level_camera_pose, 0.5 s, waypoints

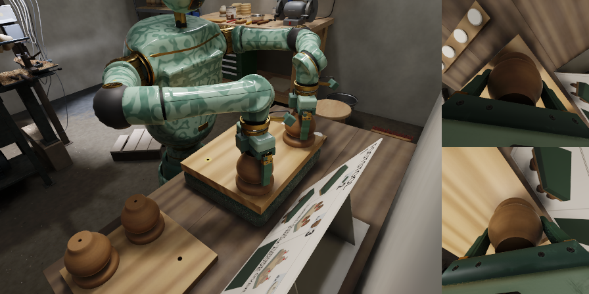R 59 441 510, 1 100 -1, 40 -1 -92, 97. L 228 443 705, 1 100 0, -8 1 -100, 97. Base. Camera 568, -4 58 81, 100 7 0
R515610378501600499540499408097 L557611426501600500492501400097 B500500500

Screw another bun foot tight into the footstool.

R515610378500600501438501422087 L556611427500600499408500462087
